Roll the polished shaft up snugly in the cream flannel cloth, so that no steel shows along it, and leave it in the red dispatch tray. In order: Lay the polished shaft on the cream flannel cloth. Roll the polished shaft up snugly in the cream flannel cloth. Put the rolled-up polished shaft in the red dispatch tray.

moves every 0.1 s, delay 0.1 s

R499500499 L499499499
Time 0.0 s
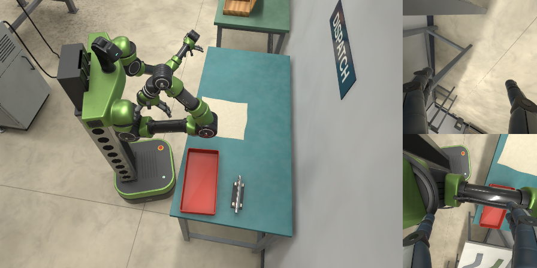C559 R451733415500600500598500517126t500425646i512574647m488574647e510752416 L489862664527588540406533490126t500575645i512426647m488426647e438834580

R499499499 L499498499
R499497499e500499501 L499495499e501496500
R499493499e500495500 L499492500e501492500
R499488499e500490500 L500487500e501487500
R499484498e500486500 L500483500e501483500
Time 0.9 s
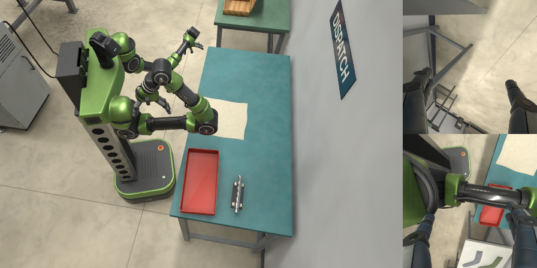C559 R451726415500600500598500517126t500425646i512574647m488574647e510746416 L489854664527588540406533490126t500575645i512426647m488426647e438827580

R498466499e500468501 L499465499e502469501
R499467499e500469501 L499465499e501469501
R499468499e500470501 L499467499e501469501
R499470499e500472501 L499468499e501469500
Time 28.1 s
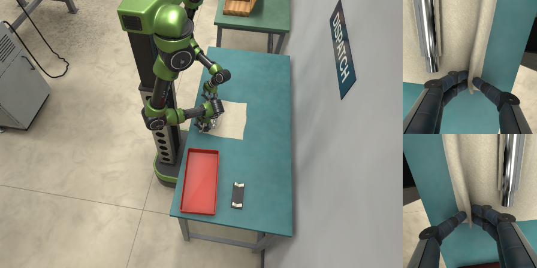C559 R508832462501600500598499481007t500486645i512510647m488510646e449753427 L519832519500600500402500519006t500513645i512490647m488490646e477752574

R502503499i500495500m500496500 L503502500t500496500i500505500m500505500
R502502499t500503501i500495500m500496500 L503502500t500496500i500505500m500505500
R502502499t500503501i500495500m500496501 L503502500t500496500i500506500m500505500
Rt500504500i500495500m500496500 Lt500499500i500503500m500503500
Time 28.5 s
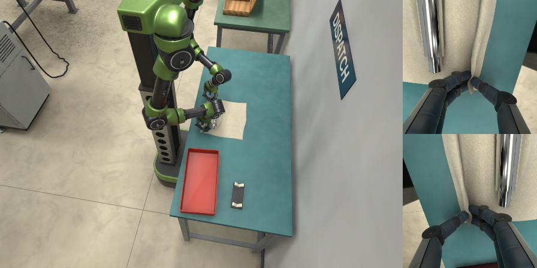C559 R509832462501600500598499481000t500490645i512505647m488506646e449753427 L520832519500600500402500519000t500510645i512495647m488495647e477752573

Rt500499500m500495500 Lt500495498i500504498m500503498
R501500499500500499500t500504499i500496499m500497499 L501500500500500499500t500491496i500507496m500506497
R501496499500500497500t500508497i500494497m500495498 L502496500500500497500
R501491499499500496500i500494497m500495497 L502490500499500496500i500507497
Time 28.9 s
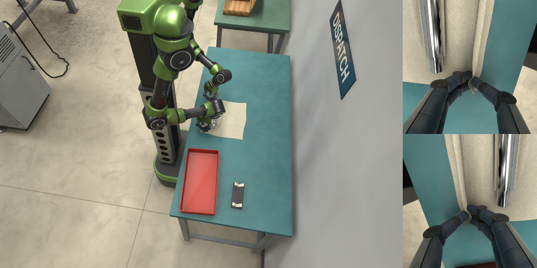C559 R509832462501600500598499481000t500489646i512504647m488503647e450753428 L520832519500600500402500519000t500510646i512496647m488496647e477753572

R502486499499500495500t500509497 L502485500499500495500
R502484499499500495500 L502484500499500495500
R501486500499500496500i500493497 L501486500
R501491500 L501491501
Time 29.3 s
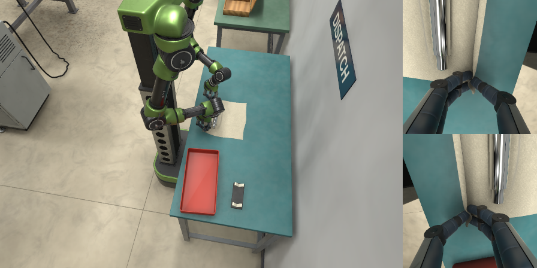C559 R510829462505600499598495481000t500491646i512504647m488504647e447752426 L521829519505600499402505519000t500509646i512496647m488496647e476752575

hold
hold
hold
hold
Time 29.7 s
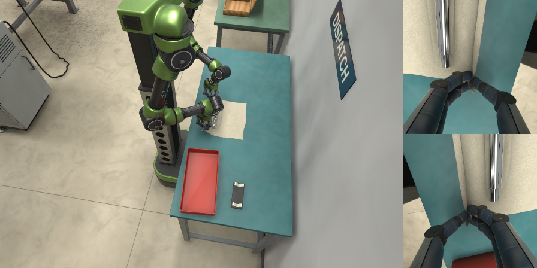C559 R510827462507600498598492481000t500491646i512504647m488504647e447751425 L521827519507600499402507519000t500509646i512496647m488496647e475751575

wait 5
R504497498500500498500 L504498500499500498500
R509495497499500496500 L509496500499500496500
R516493495499500494500 L516493499499500494500
R521492494498500494500 L522492498499500493500
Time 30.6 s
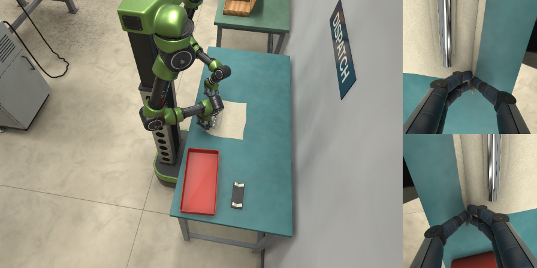C559 R511826462509600498598491481000t500491646i512504647m488504647e446751426 L522826519508600498402508519000t500509646i512496647m488496647e475751575

R524493493499500494500 L525493497499500493500
R524495493499500495500 L526495497499500494500
R524498493499500495500 L525497497499500495500
R523500494 L524500497500500496500
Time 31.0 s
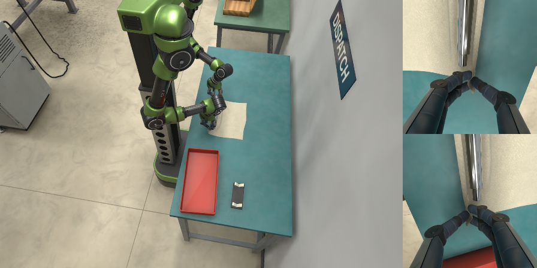C559 R518824460515599498597485481000t500491646i512504647m488504647e448752428 L529824518515599497403515519000t500509646i512496647m488496647e475752573

R521504494 L522503497
R518507495499500499500 L519507497
R515509496 L515509498500500500500
R511511497499500501500 L512511499500500501500
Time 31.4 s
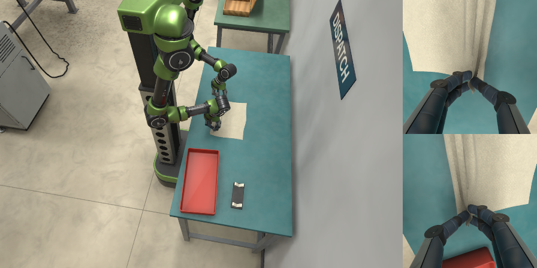C559 R525825458518598497597482481000t500491646i512504647m488504647e451754431 L536824516518598497404518519000t500509646i512496647m488496647e477754569

R508512498 L508512500
R505511498500500501500 L506512500
R503508498500500501500 L503509501501500501500
hold
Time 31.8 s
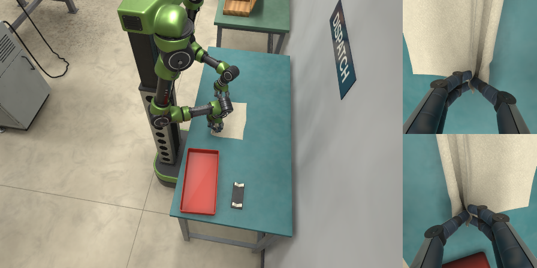C559 R529828458517598497597483481000t500491646i512505648m488504647e455755433 L540828516517598496403518519000t500509646i512496647m488496647e480755565

R499503499
hold
hold
R498501499
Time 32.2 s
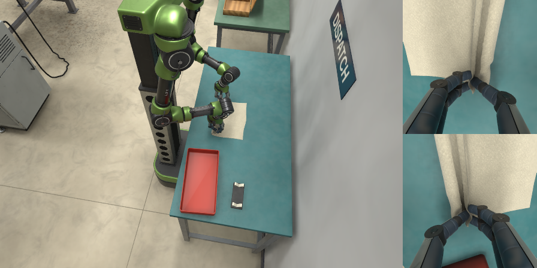C559 R529829458517599497597483481000t500491646i512505648m488504647e455755433 L540829516516599497403517519000t500509646i512496647m488496647e480755565

hold
hold
hold
Rt500505497i500495497m500497498 Lt500494497i500504497m500503498
Rt500498499i500504499m500505500 Lt500502499i500496499m500495499
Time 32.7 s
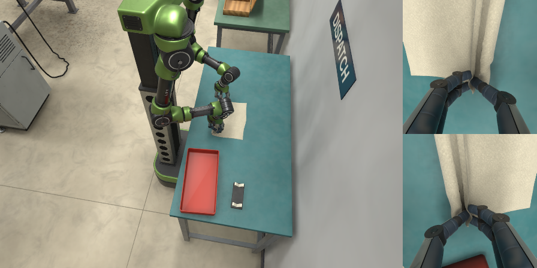C559 R529829458517599497597483481000t500491646i512505648m488504647e455755433 L540829516516599497403517519000t500509645i512496647m488496647e480755565

Rt500490500i500512499m500514500 Lt500510500i500487499m500486500
Rt500488500i500514499m500515500 Lt500512501i500486500m500485501
Rt500488500i500513500m500513500 Lt500511501i500487500m500487501
Rt500494500i500507500m500507500 Lt500505500i500493500
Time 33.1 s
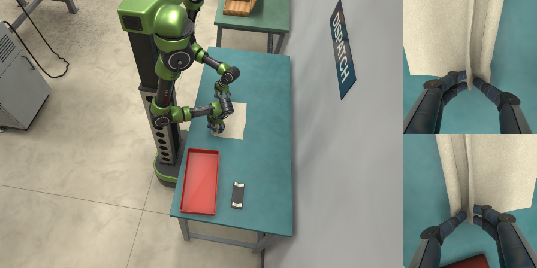C559 R529829457516599497597483481012t500484646i512513646m488513647e455755433 L540829516516599497403517519013t500516645i512487646m488487646e480755565

Rt500498500 Lm500497500
hold
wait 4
R500496500500500499500 L500496500500500499500
R501490499500500497500 L501490501499500497500
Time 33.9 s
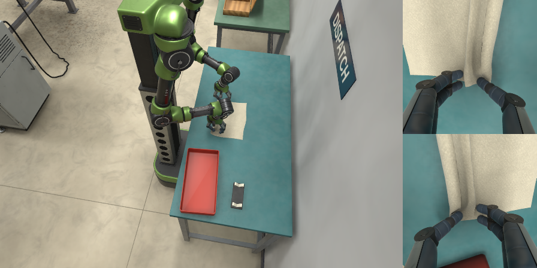C559 R529829458516599497597483481024t500479645i512520646m488520647e455755433 L540829516516599497403517519024t500521645i512480646m488480647e480755565

R502482497499500495500 L502482502499500495500
R503475495498500493500 L503474502498500493500
R505472489498500492500 L499473494498500491500
R509473481498500491500 L493478482498500489500
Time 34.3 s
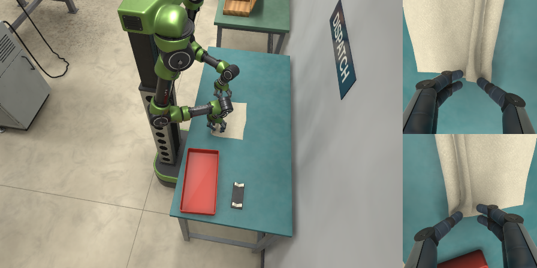C559 R530825457520598496596479481024t500479645i512520646m488520647e453755433 L541825516520598496404521519024t500521645i512480646m488480647e478754567

R516479469498500491500 L487487472497500485500
R522485455498500491500 L484496467497500481500
R527491445498500492500 L482501466495500478500
R530493439498500493500 L482504468495500476500
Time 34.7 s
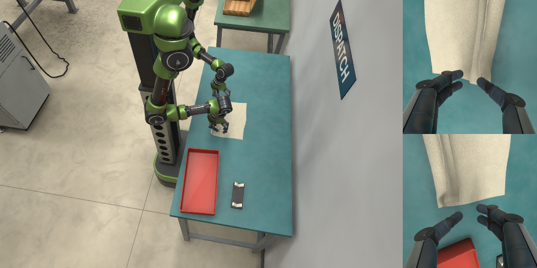C559 R534818449529595495594470482024t500479645i512520646m488520647e449754436 L539819510534594494408535518024t500521645i512480646m488480647e480753575

R530494438498500494500 L482505468494500475500
R529495440498500495500 L482506469494501475500
R524496449498501496500 L482506469493501475500
R518497461498501497500 L482506469493501475500
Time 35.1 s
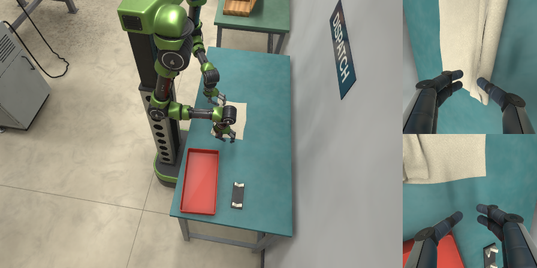C559 R543816431536593494591464483024t500479645i512520646m488520647e454755445 L534821500558581491420558516024t500521645i512480646m488480647e492752584

R511498474 L483506471494501477500
L484505474495501480500
R502499494499500499500 L488503482496500486500
L492501489497500492500
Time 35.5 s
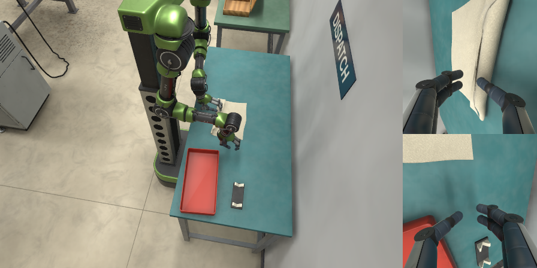C559 R548815421538592493590461482024t500479645i512520646m488520647e460757447 L530822491576563486438577513024t500521645i512480646m488480647e505754580

hold
hold
hold
hold
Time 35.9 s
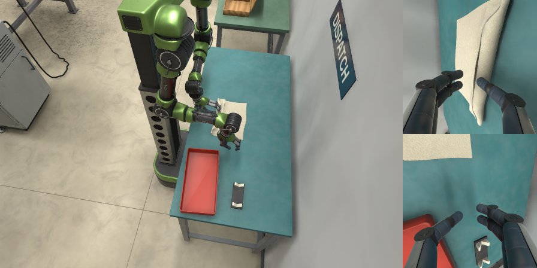C559 R548815420539592492590460483024t500479645i512520646m488520647e460757447 L528822488580557485444582511024t500521645i512480646m488480647e507755577

Lt500499500
Lt500493502i500502503m500503502
Lt500471500i500506505m500506505
Lt500452493i500507508m500509508
Lt500447483i500508507
